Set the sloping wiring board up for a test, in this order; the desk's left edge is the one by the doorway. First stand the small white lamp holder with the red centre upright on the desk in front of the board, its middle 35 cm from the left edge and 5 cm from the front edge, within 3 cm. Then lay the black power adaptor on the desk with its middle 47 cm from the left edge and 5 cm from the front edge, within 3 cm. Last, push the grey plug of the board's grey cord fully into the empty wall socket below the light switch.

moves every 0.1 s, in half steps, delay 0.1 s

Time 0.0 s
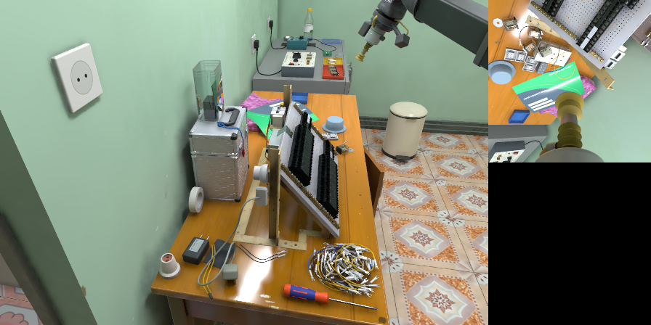C532 R576570492461591516421476444040e601531460

hold
R488500492500498500500
R471502481502496499500
R453504467502486495500
R441506459504474490500
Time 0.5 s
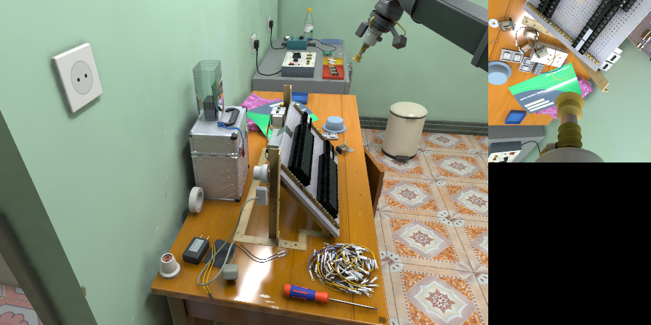C532 R572570490461591516422477442040e599531459

R433506456506466487500
R430506455506464487500
R430506455506462489500
R435506455508462488500
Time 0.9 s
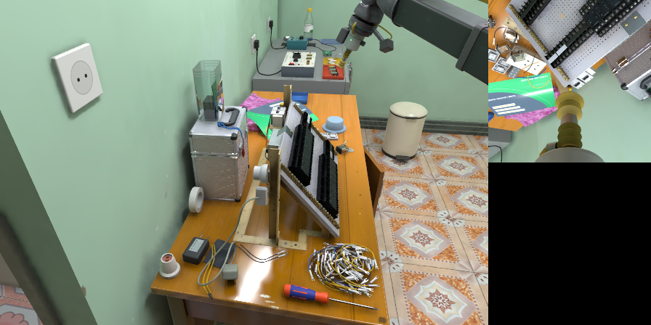C532 R557572480466594511438487422040e582531452

R437506456508462488500
R437508456507464486500
R438508458508464488500
R441510459508462488500
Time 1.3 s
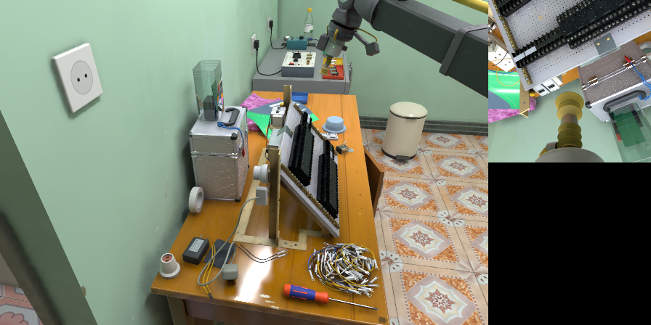C532 R546573472472596508457495410040e572532447

R441510459509462490500
R443512460509462490500
R443512458511462489500
R445512459511462489500
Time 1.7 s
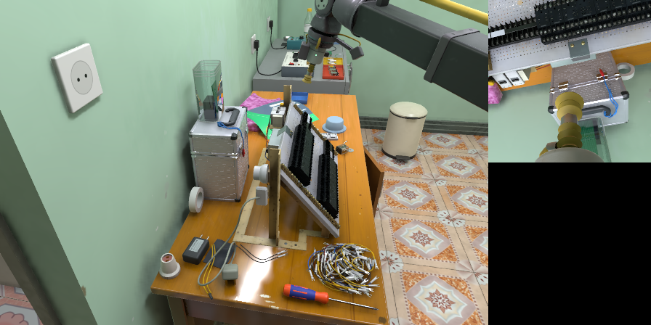C532 R533576463478597508485505401040e556533438

R445514459512464491500
R446514461510464492500
R447516459510462492500
R448516461512462491500
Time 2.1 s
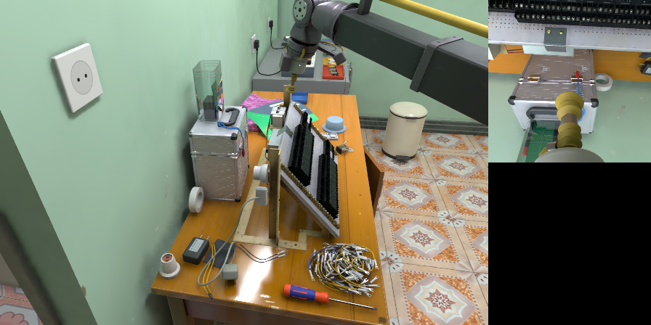C532 R523578456481598510508511401040e548535432

R450518460512462491500
R450518460512462493500
R451520459510462494500
R453522458510462494500
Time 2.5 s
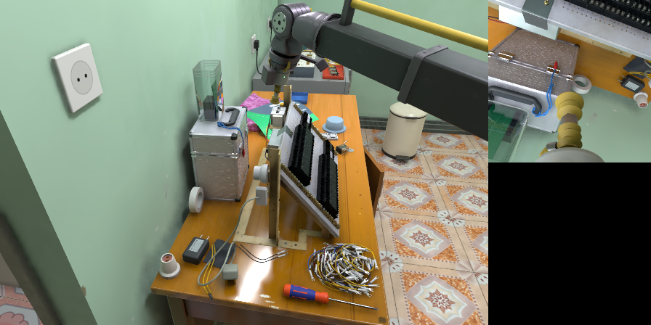C532 R513582448484598513535518408040e537538423

R451524459510462494500
R453524458510462494500
R453524458510462494500
R455526458513462495500
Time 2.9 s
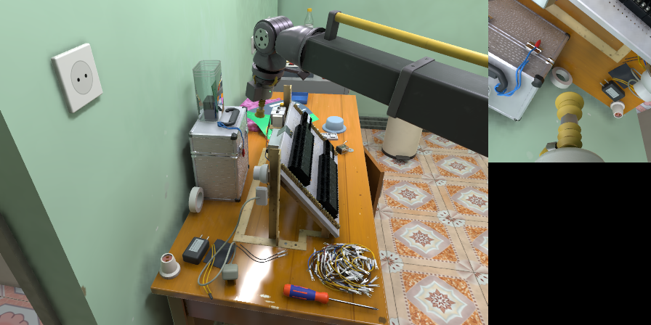C532 R503587439485597516559522422040e529542415

R455528458511462496500
R458528459511462496500
R458528459511462496500
R457530457511462496500
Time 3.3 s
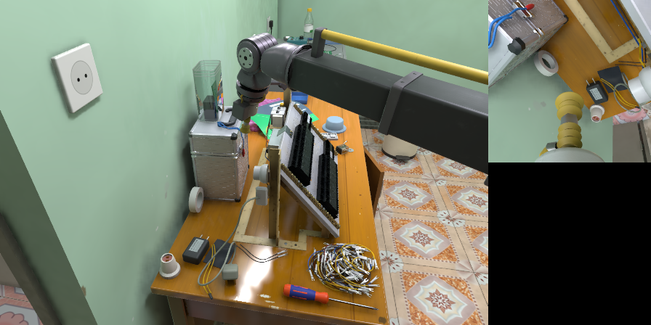C532 R493593430483596520580526445040e520549403

R459532456511462496500
R459534456511462496500
R459534456509462496500
R458534454509462496500
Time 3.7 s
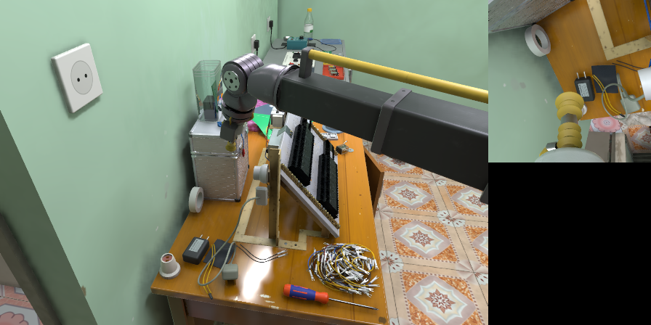C532 R485600421480595523592526470040e514555394

R460536453509460496500
R462536453509460496500
R462540453510462498500
R462542453510462498500
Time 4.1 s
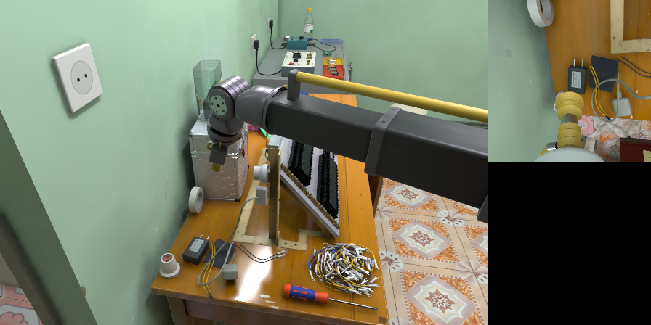C532 R477607411476594523597525498040e509562386

R462542453510462498500
R462542453507460497500
R461546451507460495500
R461546451507462497500
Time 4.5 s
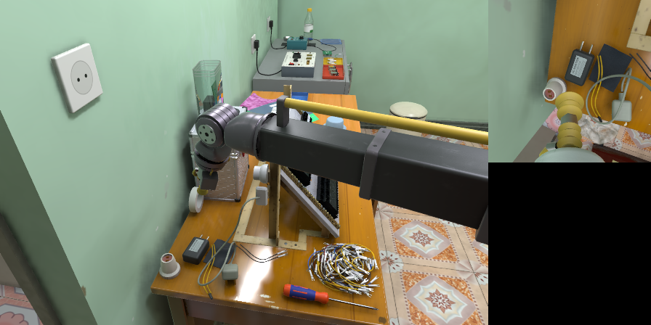C532 R470615403472594522595523523040e505568380

R461548446507462497500
R461550446507460495500
R460554447507460495500
R461560451507462495500
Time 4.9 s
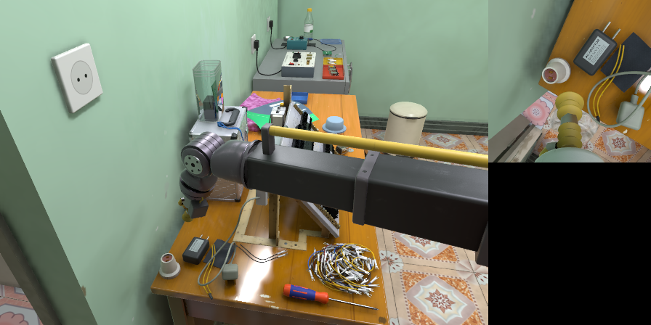C532 R461626391469593519584517552040e498579370

R466558458506470498500
R473550470502484499500
R483534483500494500500
hold
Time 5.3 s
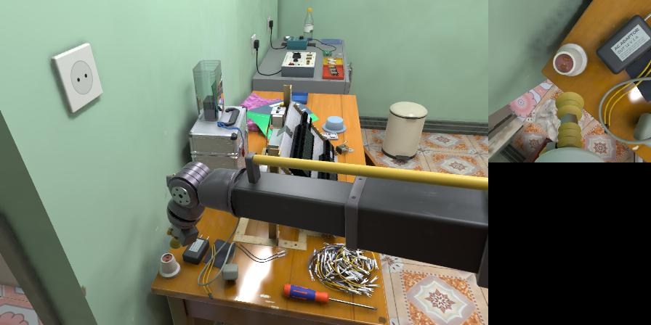C532 R456636385468593516576515563040e494586366

hold
hold
hold
R499502503499500498460
R492508507495500493500
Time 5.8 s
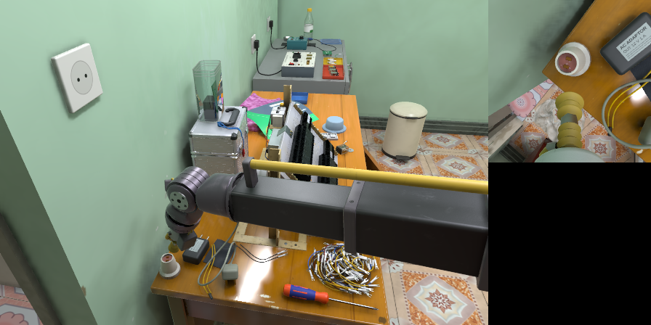C532 R455637384468593516576515564040e493588366

R484518513492500486500
R472530517489500477500
R469538521487500473500
R474542517489500478500
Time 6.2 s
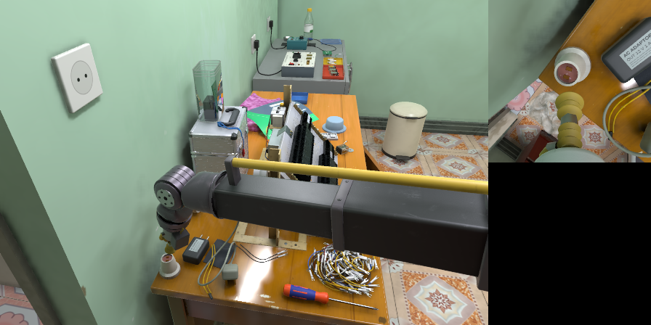C532 R450642388481598510577509563000e482591372

R485542510492500486500
R495536504
R498526501
R500512500
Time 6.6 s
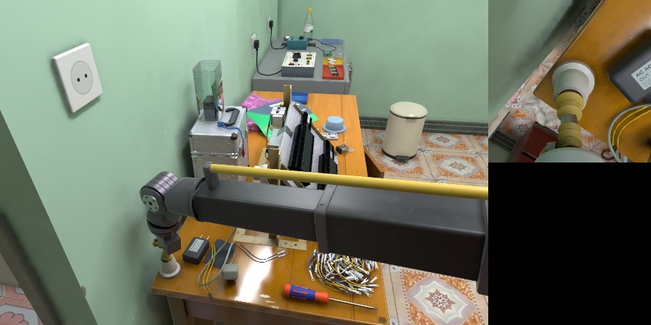C532 R448649389488599506578506563000e477597375

hold
hold
R502486499
R510464498501500504500
R529434493506500509500
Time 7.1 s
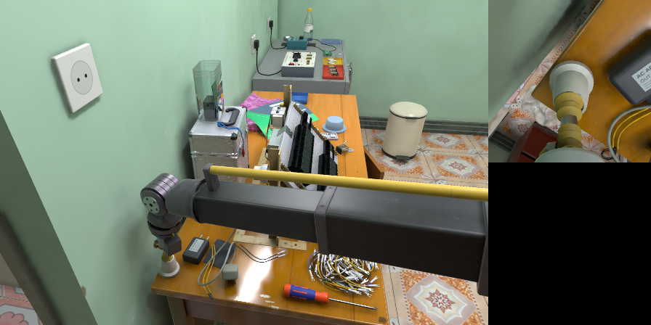C532 R449648389488599506578506563000e478595375

R551416488508500514500
R570414487510500515500
R583418486510500515500
R592426487510500515500
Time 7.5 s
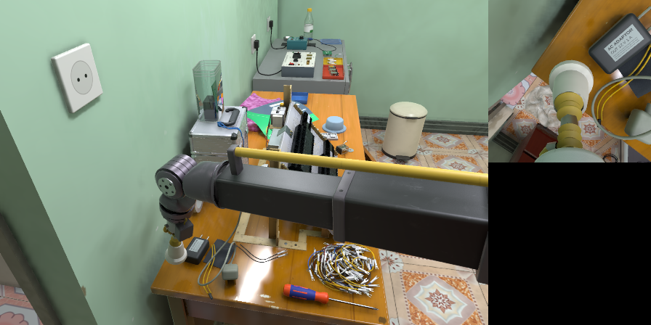C532 R458634387480597511577509563000e489584371

R595434490508500514500
R599440495506502510500
R602442496
R605448499502504499500
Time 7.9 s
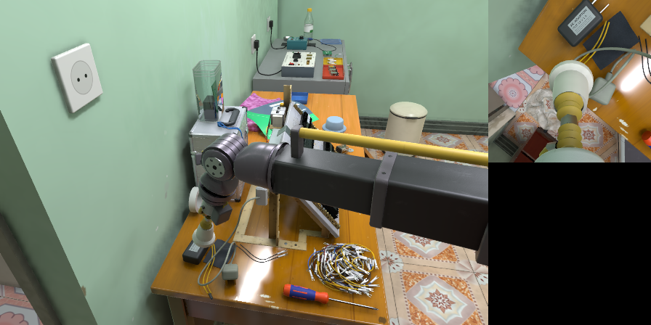C532 R479619385471594517577513563000e518571364

R607452503500504496500
R609458508500506496500
R608460513499508496500
R611466518498508494500
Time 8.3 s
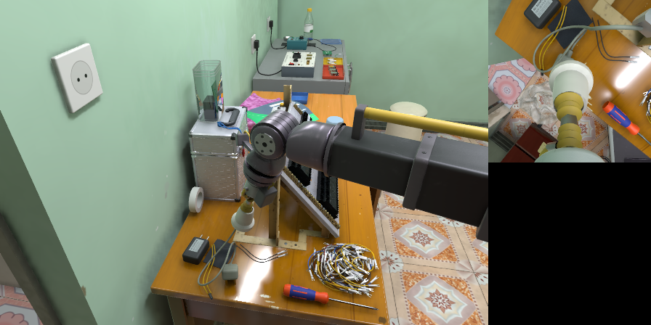C532 R501609386473595518579511561000e537563364

R610472521498510494500
R612478528500512494500
R610482534500512496500
R607488541500514496500
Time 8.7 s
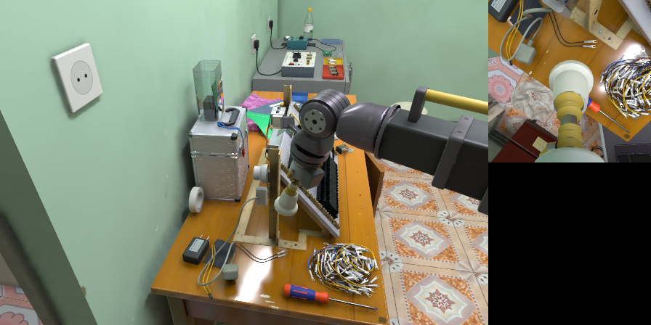C532 R523604391478596518583509555000e555559366

R605496549499516498500
R601506554499516498500
R600514562501516497500
R591524567501518497500
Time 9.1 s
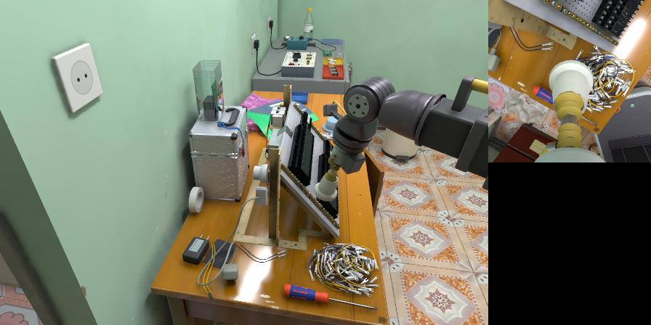C532 R544604401481596520589508546000e572559374

R585532572501518497500
R575542576501516497500
R569552580501514497500
R555562579497512497500
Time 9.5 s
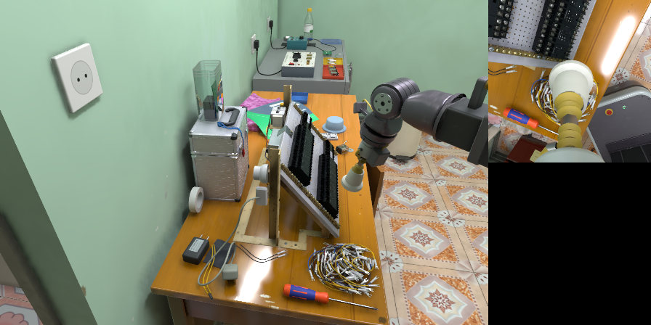C532 R561611415485596522593507535000e583566385

R546572578490510496500
R536584574486508493500
R528590566486506493500
R520598555486502493500
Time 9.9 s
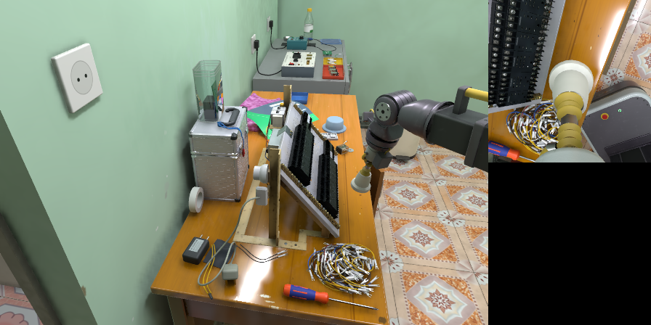C532 R570626431489598517596506528000e586578403

R513600542484500493500
R507588527487500494500
R502568516
R500546506497500499500
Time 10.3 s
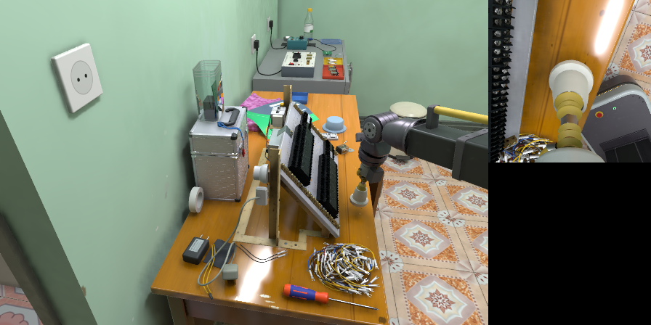C532 R572645438493600507596504527000e586593413

R499528503
R500514500
hold
hold
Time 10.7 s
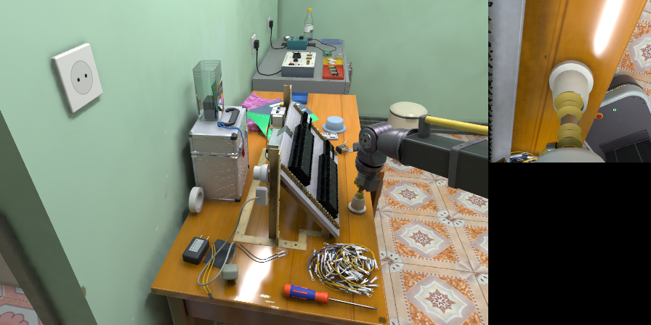C532 R572650439494600507596504527000e585596414

R500498500500500500530
R500494500
hold
hold
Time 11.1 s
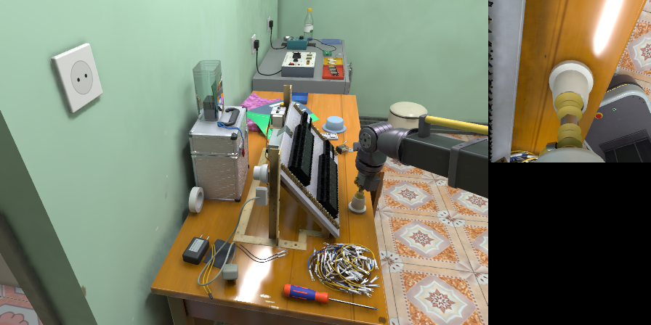C532 R572649439494600507596504527040e585595414

hold
hold
hold
R496484491
R492466480503498501500
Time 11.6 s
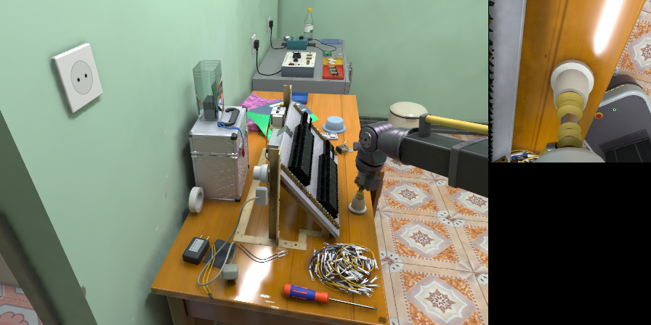C532 R572649439494600507596504527040e585595413

R481448458505496502500
R470440436509496505500
R460438421511494506500
R452440418514494507500
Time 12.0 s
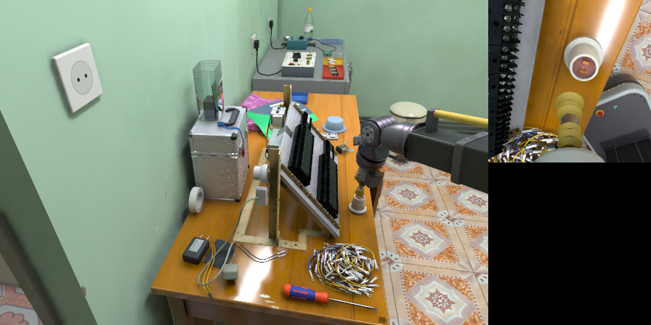C532 R568639429491599511595505530040e583585400

R444444419514492507500
R440448420514492507500
R433452423512490508500
R426456428507490508500
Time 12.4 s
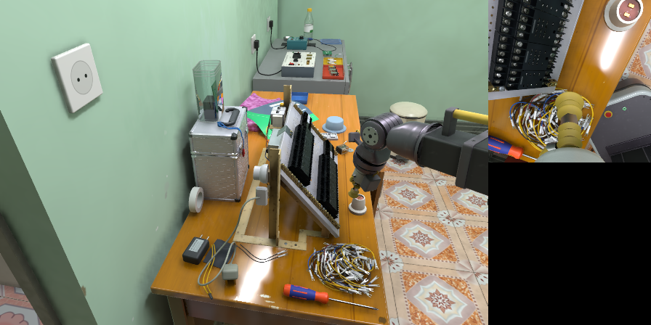C532 R558629415487597519594506535040e578579386

R418460434502490506500
R411464439500488504500
R407468444500488504500
R404474452498490505500
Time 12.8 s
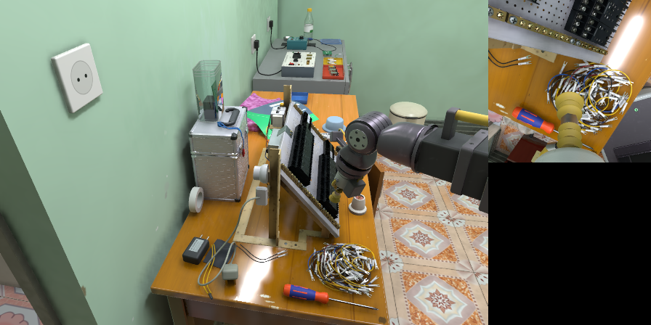C532 R542620401481596521590508542040e568572373

R396480462498492505500
R393486469500492504500
R392492476500494504500
R390500483500496506500
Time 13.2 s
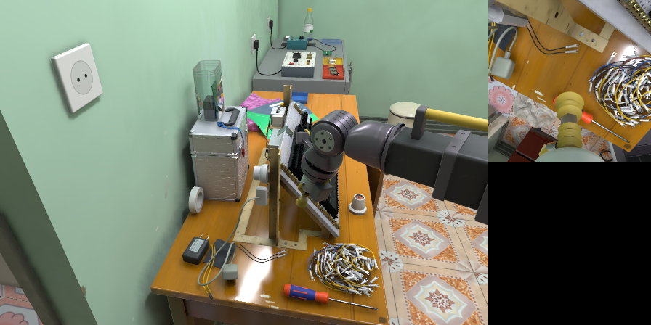C532 R519616392477595519587511548040e547569367

R387508493500496506500
R388518499500498506500
R390526505498500507500
R393536512
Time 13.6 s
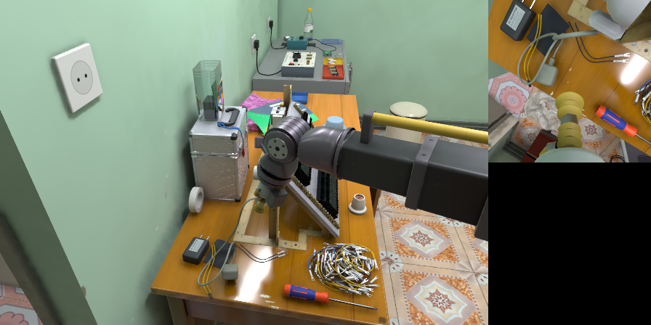C532 R496618391473594519586515549040e528572368

R400546518500502504500
R407558522500502504500
R421570523500504504500
R433576522500504504500
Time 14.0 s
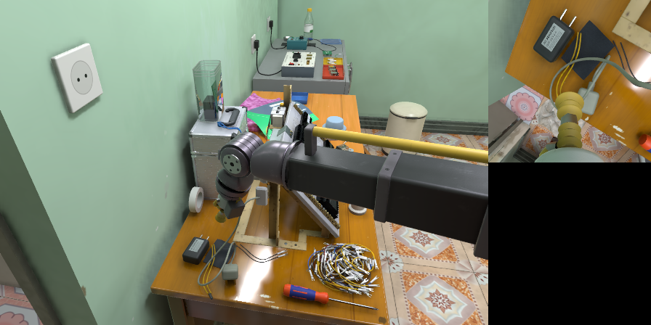C532 R479626394471594519586517548040e514579372

R455568518
R474552510
R490528506
hold
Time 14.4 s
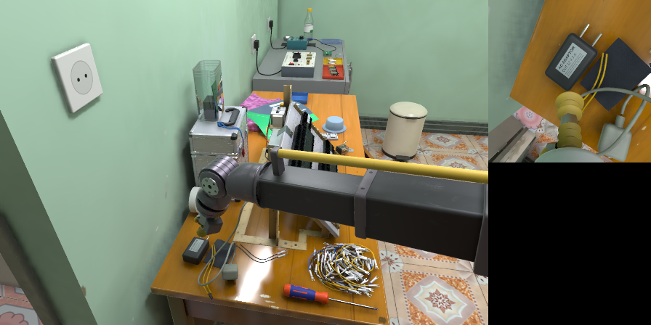C532 R468640397469593519586519547040e504591375

hold
hold
hold
R493510505495500493460
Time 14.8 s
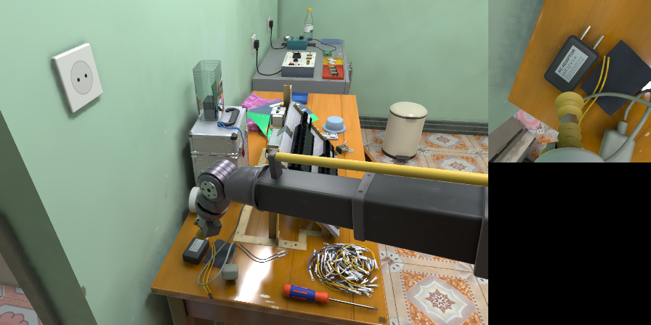C532 R468641398469593519586519547040e504592376

R487522511490500485500
R480536519485500478500
R476542520483500474500
R481544516487500479500
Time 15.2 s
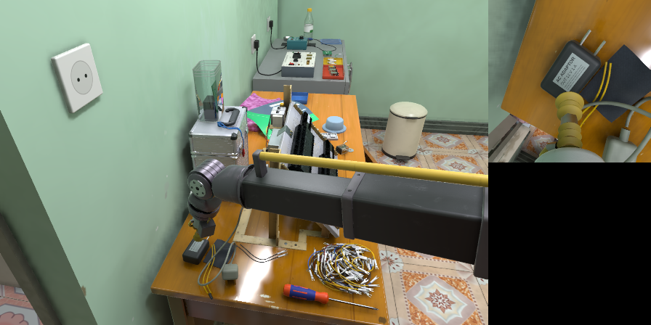C532 R465647401482598511588512545000e494596383

R487544511492500486500
R497536503
R500524500
R500512500
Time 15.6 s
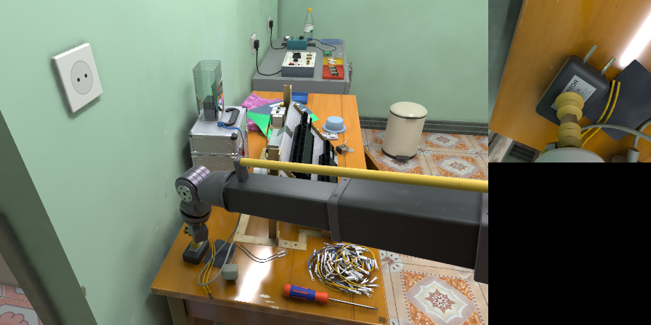C532 R463654402488599507589507545000e490602386

hold
hold
R500484500
R501460497503500503500
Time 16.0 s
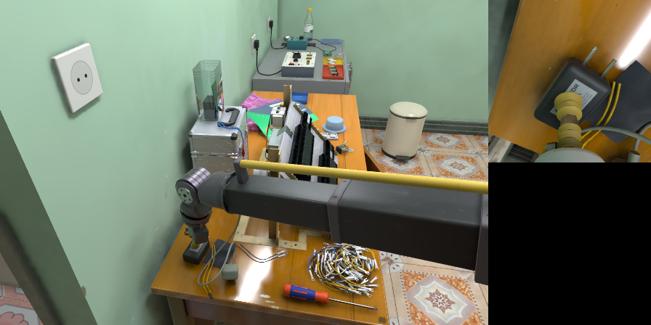C532 R463654402488599507589507545000e490601386

R509426490507496508500
R518402480511492511500
R527392470512488515500
R536396462513488516500
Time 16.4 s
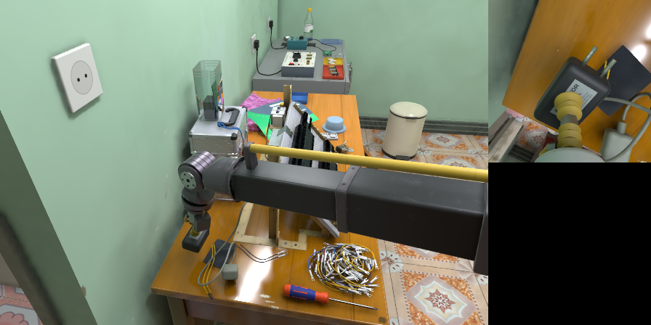C532 R466636399481597513586510550000e496586380

R549406457512488515500
R560410455511486513500
R570420453508486510500
R580428453506488504500
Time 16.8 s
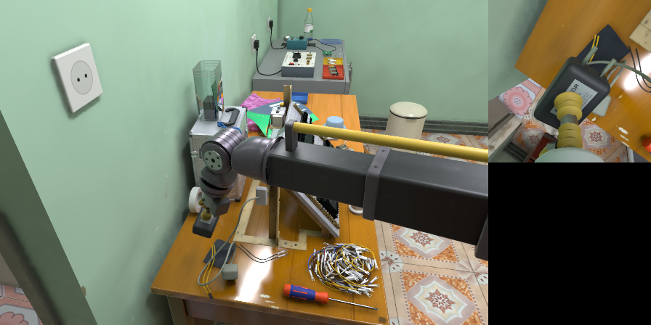C532 R477618390471594518580514558000e513572369

R589438458504490499500
R596446466502490493500
R603454478500492494500
R610464489500494494500
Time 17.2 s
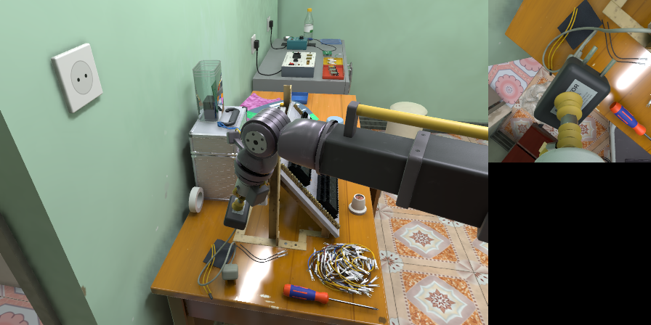C532 R494608383472594517577511563000e526564362

R615474502502498493500
R614484515502500493500
R611490529502502493500
R607498541502504493500
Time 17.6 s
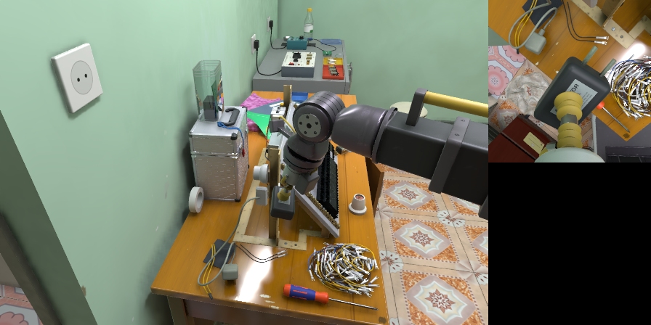C532 R516603384476595517576508565000e546559361

R603506554502506495500
R599512564502508495500
R593516571503508497500
R586520576503508497500
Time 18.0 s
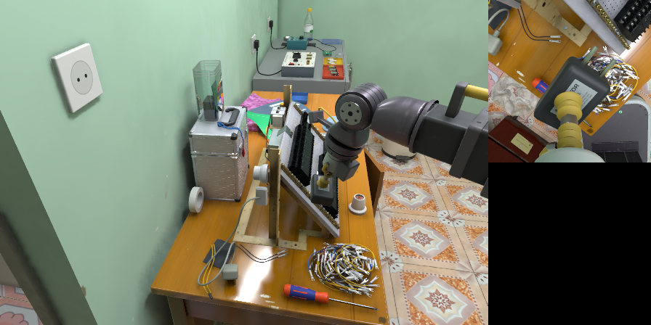C532 R539605397480596519579504561000e566560370

R580524582503508497500
R575528586505508496500
R568532589506508498500
R564534591506506498500
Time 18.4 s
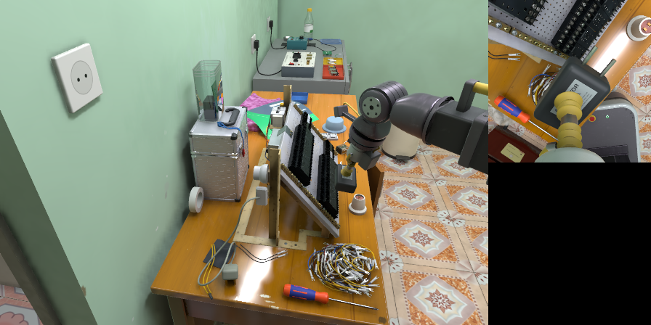C532 R554611414483596523582501557000e577565383

R558538593506506498500
R555542594
R551546596503504497500
R547548596
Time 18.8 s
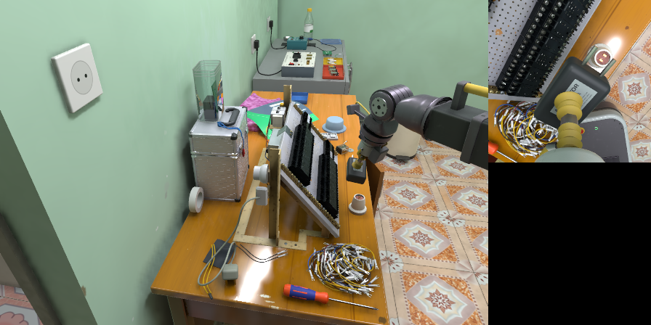C532 R566619433485595526584499554000e585572399

R542554595494500496500
R538560590488498496500
R534566590483498494500
R529572583481498495500
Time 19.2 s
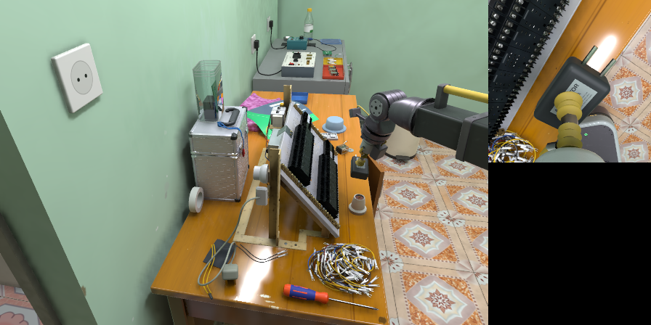C532 R574631452488597519584500555000e589581420

R523582575481496495500
R520588561481494495500
R512578541485494495500
R505564524490496497500
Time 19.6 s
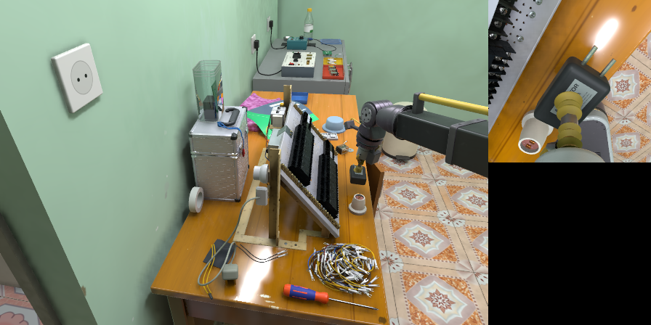C532 R577646464490599507582504557000e590592435

R502546510
R501528504
R500514500
hold
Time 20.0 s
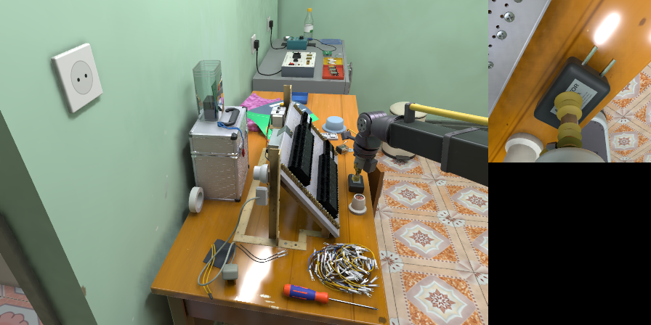C532 R578654466491600504581505558000e590601441

hold
R500498500498500501530
R500494500
hold
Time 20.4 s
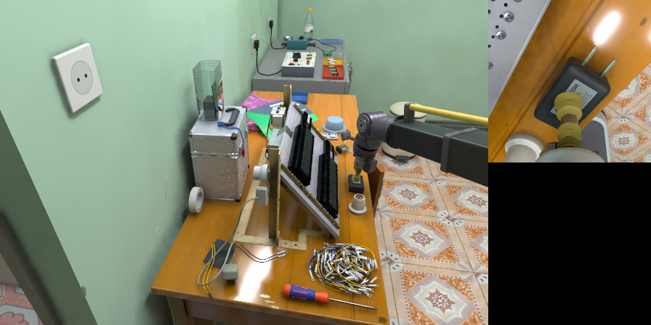C532 R578654466491600503581505558000e590601441

hold
R500498500
hold
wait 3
R499480492502500499500
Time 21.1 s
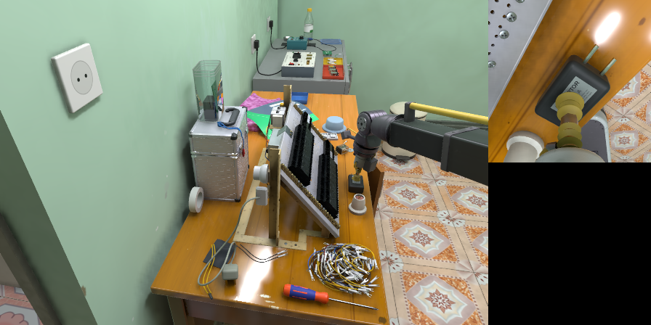C532 R578654466491600503581505558040e590600441

R494460481504500500500
R486442454509496501500
R476434430515492500500
R470434409520490503500
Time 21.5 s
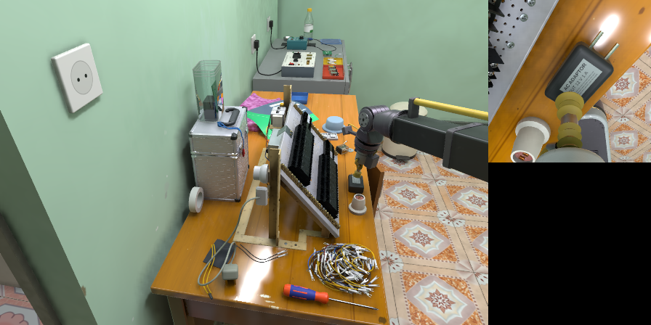C532 R576645460491599507580503559040e589591430

R465438402523490504500
R462444399521488505500
R456448399519486503500
R452452401514484503500
